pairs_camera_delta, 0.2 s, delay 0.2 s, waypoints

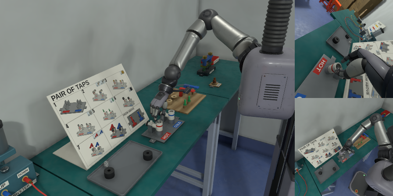R 51 89 1090, 1 91 42, -68 31 -66, 14, tips 13 20 105, 13 58 105, 5 36 62, -8 34 55. Base. Camera 639, -3 -90 -43

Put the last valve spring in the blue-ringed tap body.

position x=-14 y=-4 z=-16 grip=+1 thumb thumb_x=+0 thumb_y=+0 thumb_z=+0 index index_x=-1 index_y=+0 index_z=+0 middle middle_x=+0 middle_y=+0 middle_z=+0 ring ring_x=+0 ring_y=+0 ring_z=+0 | base forward=+0 left=+0 turn_left=+0.0
